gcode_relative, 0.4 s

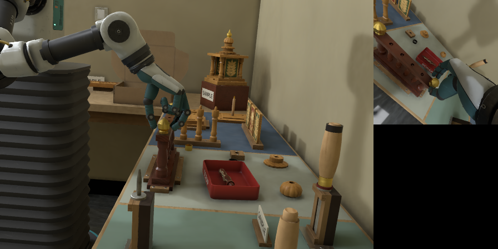R 499 -459 932, -1 -1 -100, 97 22 -1, 31, tips 16 24 124, 24 69 125, 6 70 125, -10 40 66, -22 39 59. Base. Camera 568 -1233 1117, -2 97 -23, 100 4 7

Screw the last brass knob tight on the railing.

G91 G1 X-0.1 Y-0.1 Z0.0 A-0.1 B0.0 C37.5 S22.0
M100 (thumb) -1.1 5.1 0.0
M100 (index) 0.0 -4.1 0.0
M100 (middle) 0.0 -5.1 0.0
